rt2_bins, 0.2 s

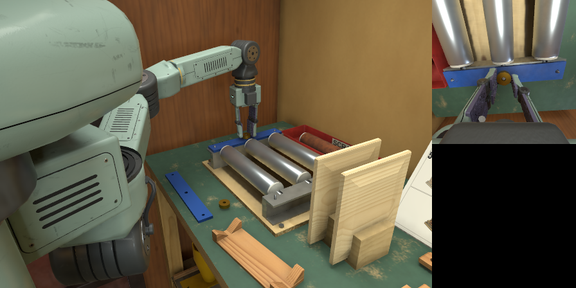R 825 228 92, 0 0 -100, -90 43 0, 28. Base. Camera 104 -343 477, 65 64 -42, 68 -73 -6

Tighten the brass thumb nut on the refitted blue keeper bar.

0 128 128 128 128 128 52 255 128 128 128
